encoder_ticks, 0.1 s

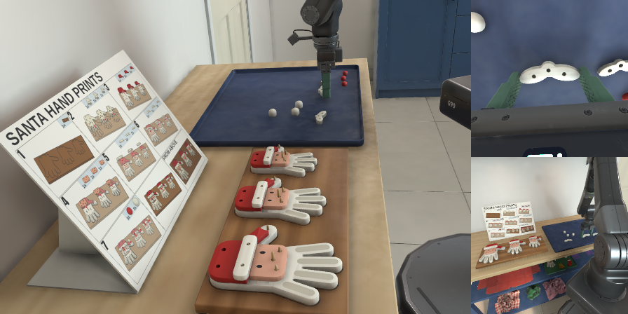R joints 43 52 93 0 34 -23, 361 -372 27, 0 0 -100, -34 -94 0, 81. Torso joints 455. Base. Camera 837 840 497, -14 -88 -46, -97 21 -10
2539,2644,3111,2049,2432,1784,81,455,0,0,2048

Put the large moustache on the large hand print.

2484,2620,3144,2049,2424,1838,77,455,0,0,2048
